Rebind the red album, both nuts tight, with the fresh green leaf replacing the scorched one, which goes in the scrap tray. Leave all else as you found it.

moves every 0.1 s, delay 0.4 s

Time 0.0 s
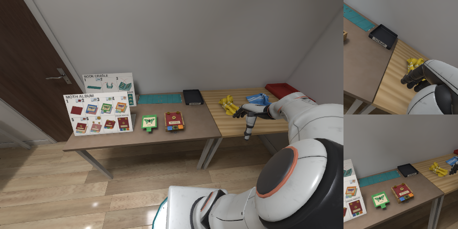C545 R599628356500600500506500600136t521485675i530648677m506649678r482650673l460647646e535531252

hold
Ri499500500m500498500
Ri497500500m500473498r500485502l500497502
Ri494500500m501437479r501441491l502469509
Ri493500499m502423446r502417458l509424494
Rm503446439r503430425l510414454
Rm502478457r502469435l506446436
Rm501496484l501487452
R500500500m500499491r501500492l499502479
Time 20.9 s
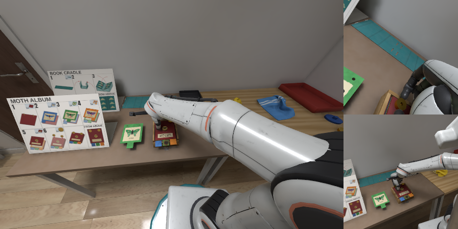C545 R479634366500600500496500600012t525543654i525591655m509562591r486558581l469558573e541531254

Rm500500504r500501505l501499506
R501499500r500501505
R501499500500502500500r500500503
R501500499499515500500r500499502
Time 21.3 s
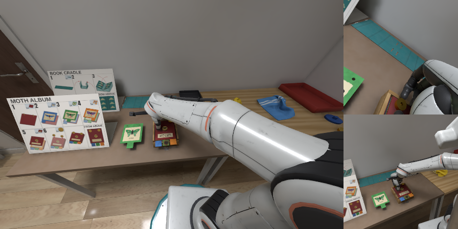C545 R479634366500600500496500600014t524541654i525592656m509561602r486557587l470556580e541531255

R501500499500528501500
R501500500500535500500
R500500500500541500500
R499500499500546500500
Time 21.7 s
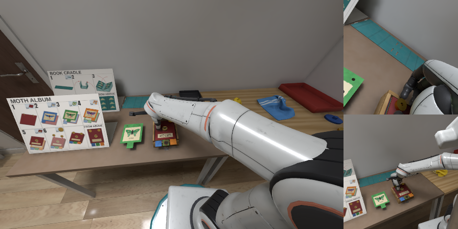C545 R479634366500600500500500600014t524541655i525592656m509561605r486558593l470555585e540531256

R499500499499550499500
R499501499498552499500
R499502499498553499500
R500501499499554500500
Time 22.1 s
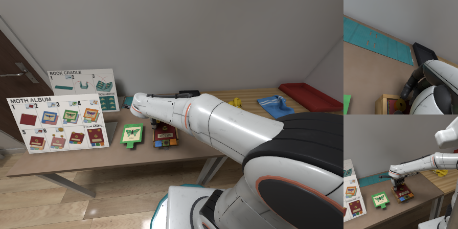C545 R479634366499600501553500585014t524541655i525592656m509561605r486557594l470555585e531532266

R500501499499555500500t500505500i500495500
R499501499498554500500
R499502500498541500500t500500499i500500499
R501501500498519501500t500501498i500500498m500501499r500500499l500500499
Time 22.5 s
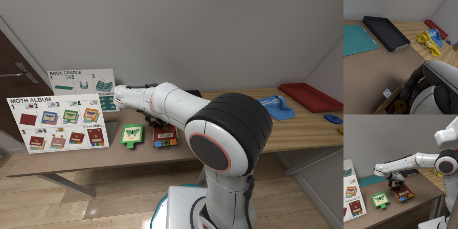C545 R479634366500600501598500521014t524541655i525592656m509561605r486557594l470555585e514539284

R502500499499491501500t501505497i501496497m500500496r500500496l501500496
R502499499500464500500t501510497i501490497m500500495
R502498498500449500500i501492498m500500495r500500496l501501496
R502498498500445500500t501509497i501492498m500500495r500500496l501501496
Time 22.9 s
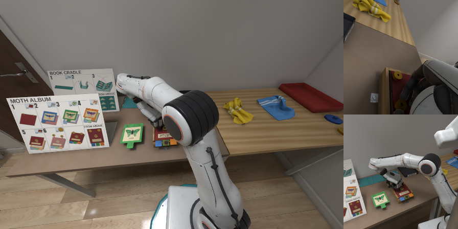C545 R478634365501600501589500455010t524543655i525589656m509561605r486557594l470555585e509546296

R502498499501446500500m500500496r500500496
R502498499501447500500m500500496r500501496l500501497
R502498499501448500500t500509497m500500496r500501496l500501497
R502498500501449500500m500500496r500501496l500501497
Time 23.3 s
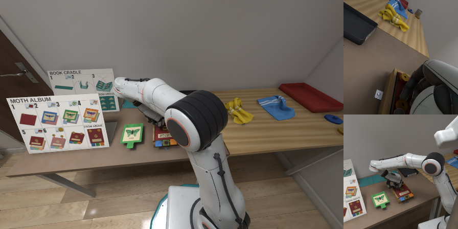C545 R479634366500600500600500509007t525545654i525586655m509562599r486557589l470556580e515538283

R502498500501452500500t500508497i501493497m500500496r499501496l500501497
R502498500502458501500i501494497m500501497
R502498499501462501500t500507497r499502498l500501498
R502498500501469501500t500504499i501496499r500501500l500501499
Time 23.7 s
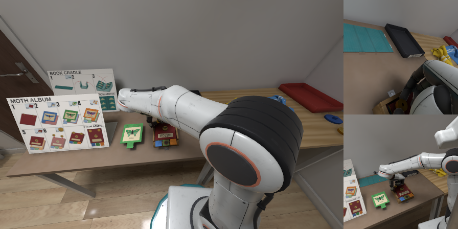C545 R479634366501600499563501578007t525546654i525587655m509562594r486558584l470557576e531532266

R502498500501482502500t500501500i500499500m500499501r500500501l500500501
R502498499501499502500t500499500i500501500
R501499499501518501500t500498500r500499501l501499501
R501500499501531501500t500498499i500501499
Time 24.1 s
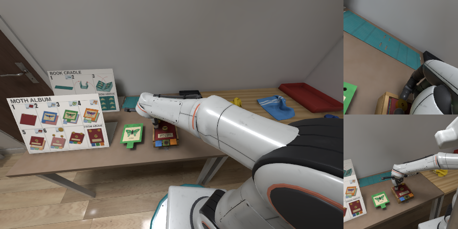C545 R479634366502600499506501600008t525546654i525587655m509563590r486559580l469559573e540531256

R500500499501537500500t500498500i500501500
R500500499500543500500i500501500
R499500499499547500500t500499500
R499500499499550500500i500501500m500500505r500499503l500499502
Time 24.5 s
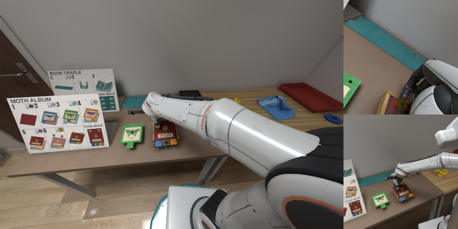C545 R479634366500600500514500599010t525544654i525589656m509562591r486558582l469558574e538531258

R499501499499552499500m500500509
R499501499498553499500i499501501m500500509r500501506l501498507
R499502499498554500500t500503501i500499501m499500510r500500510l501498509
R500502499498555501500t500502500i499500500m499500506r500500508l501499507
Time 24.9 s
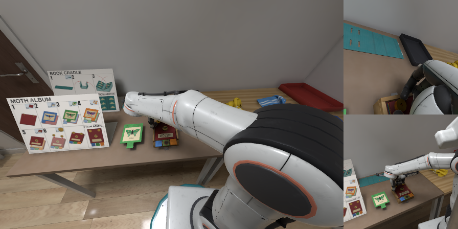C545 R479634366499600501573500569012t525542654i525590656m509562591r486558582l469558574e525533271

R499502500498552501500t500505499i501496498m500501501r500500503l500500502
R500501500498534500500t500508497i501493497m500500496r500500496l501501497
R501501500498511500500t501510496i502490496m500500495
R502499499499482501500t501509497m500500495r500500496l501501496
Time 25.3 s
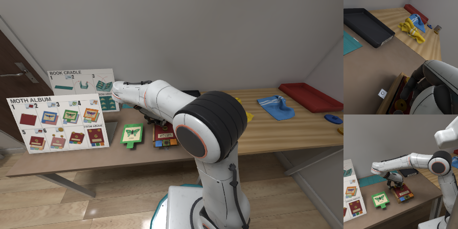C545 R479634365500600502600500494011t525543655i525590657m509561604r486557591l470555583e511542289

R502499499500458500500t501509497m500500496r500500496l501501496
R502498499500447500500m500500496r500501496
R502498499500444500500m500500496r500501496l500501497
R502498499501445500500m500500496r499501496l500501497
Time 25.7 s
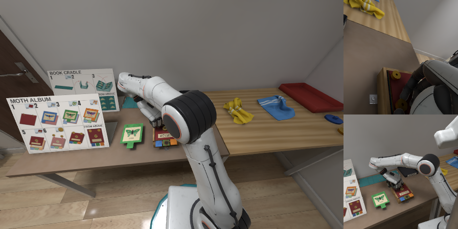C545 R479634365501600500591500458007t524546653i525587655m509561600r486557589l470556581e509545294

R502498500501447500500m500500496r499501496l500501497
R502498500501449500500m500501496r499501497l500501497
R502498500501449500500
R502498500501454501500m500502498r500502498l500501498
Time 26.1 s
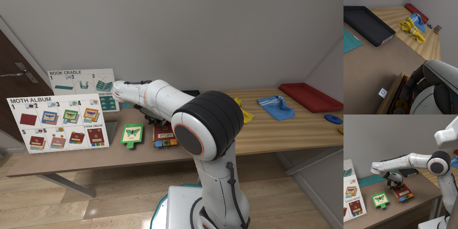C545 R479634366500600499594500535007t525546654i525587655m509562595r486558584l470557576e520535277

R502498500502459501500
R502499500501462501500i501493498m500501499
R501498500501472501500t500504499i500497499
R502498501501487502500t500499500i500499500m500499501r500499501l500500501
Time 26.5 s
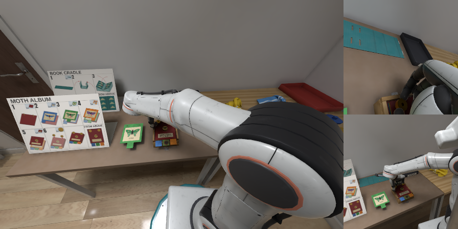C545 R479634366501600499543501590007t525546654i525587655m509563590r486559581l469559573e535531262

R501499500501506502500i500501500m500499501
R501499499501523501500t500498500
R501499499501533501500i500502499
R500499499500539500500
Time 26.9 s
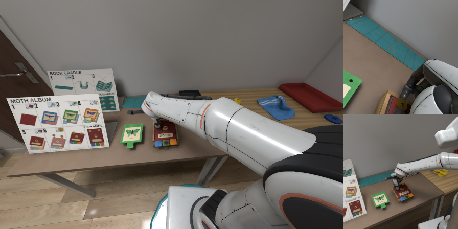C545 R479634366501600499496501600009t525546654i525588656m509564589r486560580l469559572e540531255

R499500499499545500500
R499501499499550500500t500500499i500499500
R499501499499551499500i500499500
R499501499499553499500
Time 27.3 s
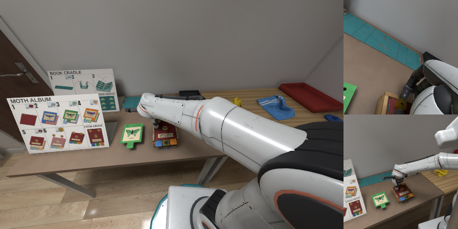C545 R480634366499600501532500595012t525543654i525590655m509563590r486559581l468559573e535531261

R499501499498554500500
R499502499498554500500t500500501i500498502m500499515r500498513l502496512
R499502500498555500500t500501501i500501501l502496511
R499502500498548501500t500505499i500498499m500500509r500499507l501498507
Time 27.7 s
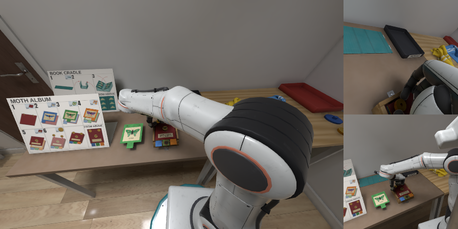C545 R479633366499600502588500547012t525543654i525589655m509563590r486559581l468559573e519535277

R500501500498528501500t501510497i501493497m500501497r500501497l500501497
R501500499498502500500t501512496i501491496m500500495r500500496l501501496
R502500499499474500500i501492497m500500495r500500496l501501496
R502499499499454500500m500500496r500501496l501501497
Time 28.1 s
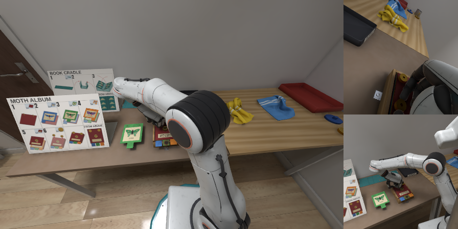C545 R479634365501600502595500468011t524543654i525589656m509561604r486557592l470555583e509545294

R502498499500446500500m500500496r500501496l500501497
R502499500500444500500m500500496r500501496l500501497
R502498500501445500500m500500496r499501496l500501497
R502498500501447500500m500500496r499501496l500501497
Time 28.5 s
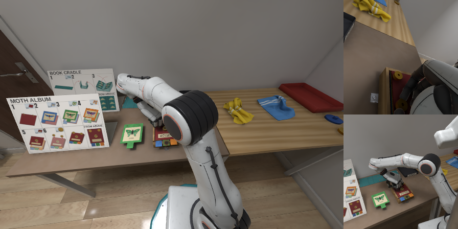C545 R479634365501600500598500479007t524546654i525587655m509562598r486557588l470557579e511542289

R502499500501449500500
R502499500501451501500m500501497r500502498l500501498
R502498500501455501500
R502498500501460501500
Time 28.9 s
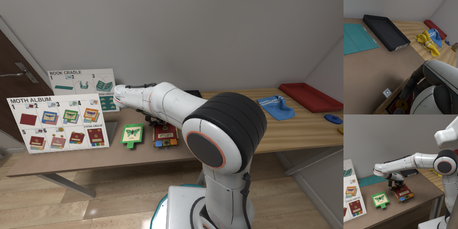C545 R479634366501600500581500558007t524546654i525587655m509562593r486559582l470558575e525533271

R502499500501464501500t501507498i501494498m500501500
R502499500501477501500t500503499i500497499
R501498500501491501500t500499500i500500499m500500501r500499500
R501499500t500499500i500501500m500499500
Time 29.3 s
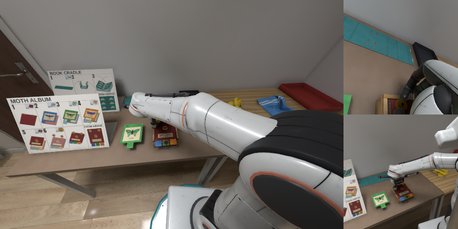C545 R479634366501600499524500597008t524546654i525587655m509563589r486560580l469559573e538531258

Rt500498500i500501500m500499500
Ri500501500
hold
R501499500500501500500t500499500
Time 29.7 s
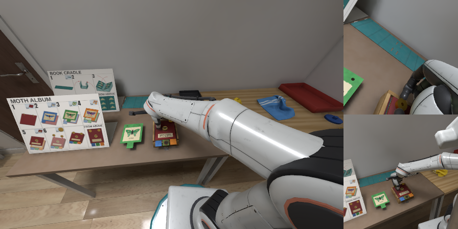C545 R479634366501600500495500600010t524545654i525589655m509563590r486560580l469559572e541531255

R501500499500513501500
R501500499500527501500
R500500500500535500500t500499500m500499505r500499503l501498503
R500499500500541499500i500501500m500499507r500500505l501498505
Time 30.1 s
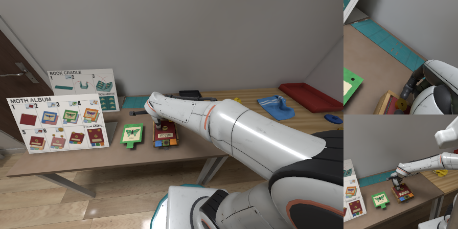C545 R479634366501600500496500600012t525543654i525590655m509563589r486560580l469559572e541531255

R500500499500546499500m500500509r500499505
R499500499499550500500m500500506
R499501499499552500500r500499503l500499502
R499501499498552499500l500499502
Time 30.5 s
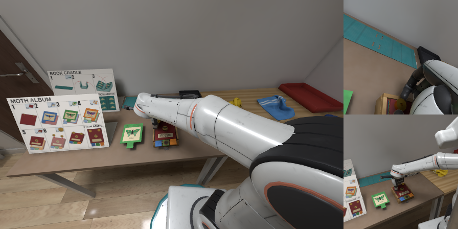C545 R480634366499600500544500590012t524542654i525590655m509562594r486559583l469557575e534531262

R499501500498553499500r500500503l500500502
R499502500498555500500i500496501m500500506r500499507l501499506
R499502500498555500500
R500501500498543500500i500500501
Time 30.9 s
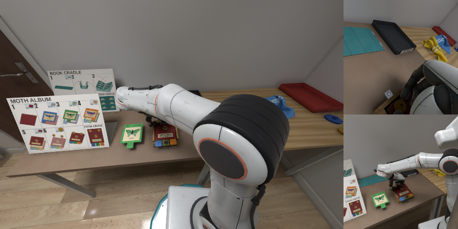C545 R479633366499600501594500533013t524542654i525591655m509562600r486558587l469556579e518536279

R500501500499521501500t500505499i500499499m500501500r499500500l501500500
R501500499499494501500t501508498i501495497m500500496r500500496l500501497
R501500498499466500500t501511497i502491496m500499495l501500496
R502499498500450500500t501510497m500500495r500500496l501501496
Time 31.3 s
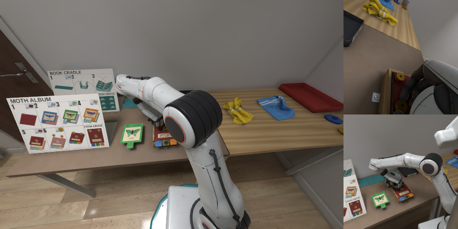C545 R479634366501600501591500459012t524542654i525588657m509561605r486557594l470555584e509546295

R502498498501446500500m500500495r500500496l501501496
R502498499501445499500m500500496r500500496
R503498499501447499500m500500496r500501496l500501497
R503498499501447500500m500500496r500501496l500501497
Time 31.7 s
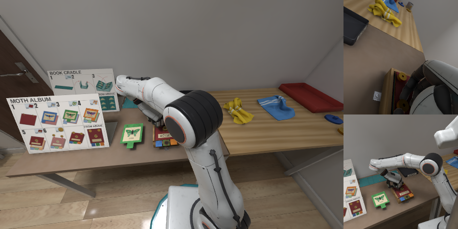C545 R479634366500600500600500496007t525545654i526586655m509561600r486557590l470556581e512541288

R503498500501448501500i500494498m500500496r499501496l500501497
R503498500501452501500m500500496r499501496l500501497
R504498500502457501500t499508497i500495498m500501497l500501497
R504498500501461501500t499507497m500502498r500502498l500501498
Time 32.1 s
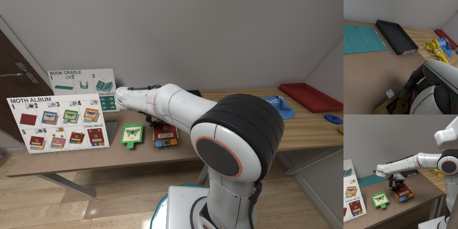C545 R479634366501600499571500570007t526546654i526586655m509562595r486557585l470558576e526533271

R503498501501467501500t499505498i501497499m500501499r500501499
R504498501502481501500t500501500i500499500m500499501r500500501l500500501
R504498500501498502500t500499500i500501500r500499501
R503499500500517502500t499499500
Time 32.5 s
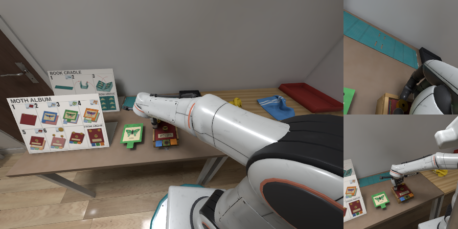C545 R479634366501600499513501599007t526546654i525586655m509563590r486559581l469559573e539531258

R502500500500530501500t499498499i500501499
R500499499501536500500t499498500i500502500
R500499499500542500500t500499500
R500500499500548500500
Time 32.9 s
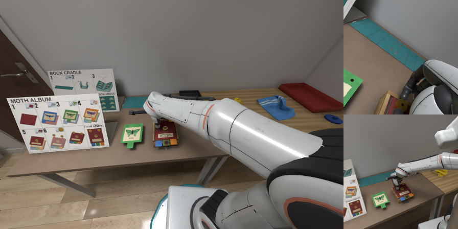C545 R480634366500600499507501600010t527543654i525588656m509562591r486558582l469559574e540531256

R499501499499551499500
R498501499499552499500
R499501500499553500500
R500501500498555500500t498503500i499499501m500500511r500499510l501497510
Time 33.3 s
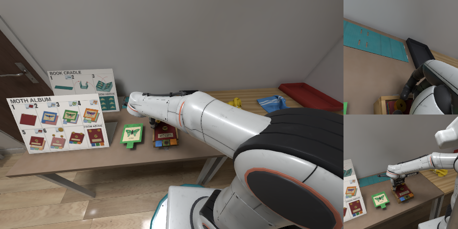C545 R480634366499600501564500577013t526541654i525590656m509562591r486558582l469559574e530532267

R500501500498555500500i499500500m499500514r500499512l501497511
R499502500498554500500t499506499i500497499m500501509r500500508l501498507
R499501500498537500500t501509497i501494497m500501499r500501498l501501498
Rt501511496i501491496m500500495r500500496
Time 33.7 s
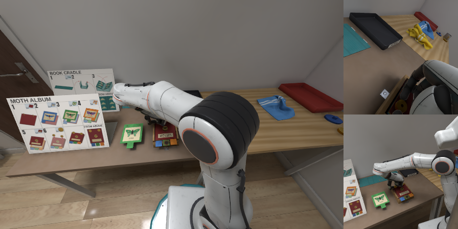C545 R479633366500600502600500507012t526542655i525590656m509561594r486558584l469558576e514539284

R502500499499485501500i501492497m500500495r500500496l501501496
R503499499500460501500m500500496r500500496l501501497
R503498499500448500500m500500496r500501496l500501497
R503498499501444499500m500500496r500501496l500501497
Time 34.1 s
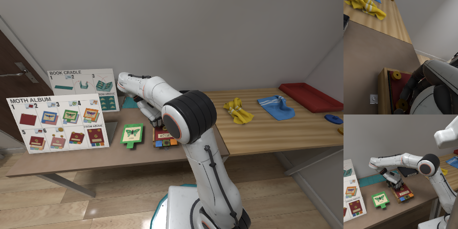C545 R479634366501600500589499455007t524546654i525588655m509562600r486558589l470557581e508547296

R503498500501446500500m500500496r499501496l500501497
R503498500501447500500m500500496r499501496l500501497
R503499501501448500500
R503498500501449500500i501495498m500501497r500502498l500501498
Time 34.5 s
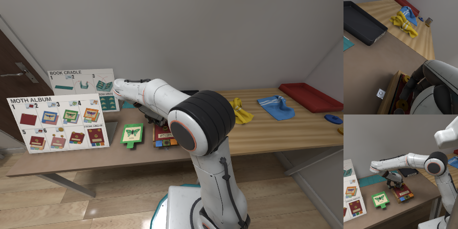C545 R479634366500600499597500523007t524545654i525586655m509562595r486558585l470558577e516538282

R503498500501453501500
R502498500501458501500t500509497m500502498r500502498
R502499500501462501500t500508497
R503499501501472502500t500504499i501497499r500500499
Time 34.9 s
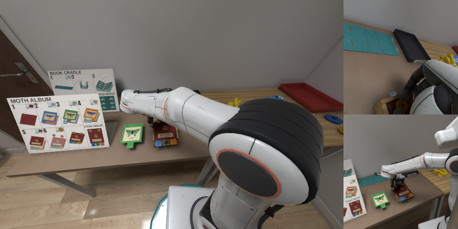C545 R479634366501600499552500585008t525545654i525586655m509562590r486559581l469559574e531531266

R503498501501486502500t500499500i500499500m500499501r500499501
R502499500501504501500i500501500
R502499499501522501500t499498500
R501499499501532501500t499498500i499502500
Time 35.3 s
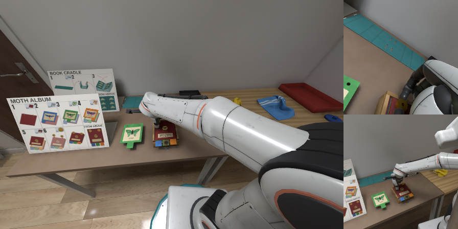C545 R479634366501600499499501600008t526546654i525587655m509564589r486561579l469560573e540531256

R500499499500538501500
R500500499500544500500i500501499
R499500499499549499500
R499501499499551499500
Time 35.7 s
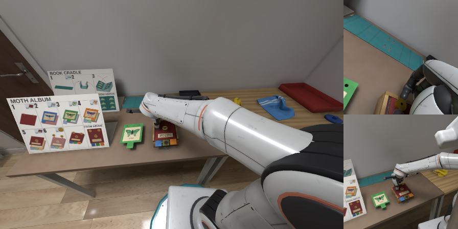C545 R480634366500600500524500597012t525543654i525589656m509563589r486560580l469560573e538531258

R499501499499552500500
R499501500498553500500
R499501500498554500500t500501500i500499502m500499516r500497514l501496512
R499502500498555500500t500503499i500501501r500497513
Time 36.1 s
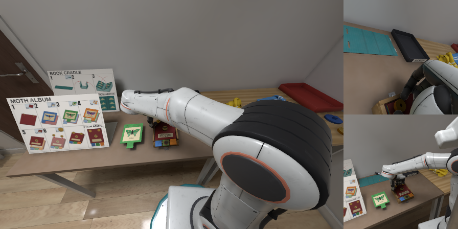C545 R480633366499600501582500557013t525542655i525590655m509563590r486560580l469560573e524533272

R499502500498550500500t500506498i500498499m500500510r500499508l501498507
R500501500498531501500t501510497i501494497m500501497r500501497l501501497
R501501499499506501500t501511497i501492497m500500495r500500496l501501496
R502500499499477500500m500500495r500500496l501501496
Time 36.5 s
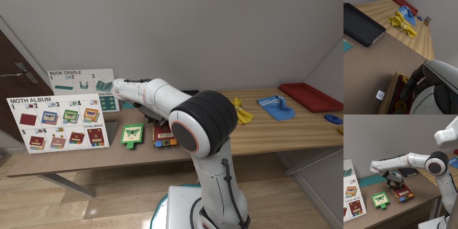C545 R479633366500600502598500480012t525542655i525589656m509561602r486557591l470556582e511542290

R502499499499454500500t501510497i501494498m500500496r500500496l500501497
R503498499500445500500m500500496r500501496l500501497
R503499499500445500500m500500496r500501496l500501497
R503499500500446500500m500500496r499501496l500501497
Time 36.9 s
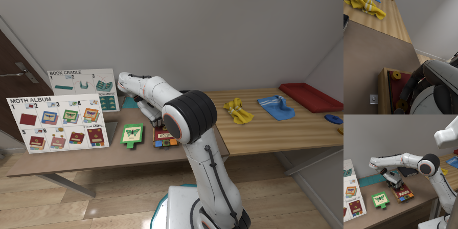C545 R479634366501600500595500467007t524546654i525587655m509562599r486557588l470557579e509545294

R503499500501447500500m500500496r499501496l500501497
R503499500501448500500m500501496l500501497
R503499501501450500500r500502498
R503499501501454501500
